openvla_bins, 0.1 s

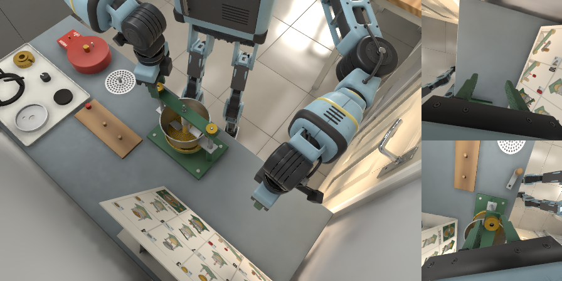R -143 -145 797, -3 43 90, 25 -87 42, 40. L 141 139 748, -2 43 90, -65 68 -34, 60. Base. Camera 884, 3 -43 -90

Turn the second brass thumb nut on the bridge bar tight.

128 128 129 128 120 109 93 128 128 128 128 128 128 138 128 128 128
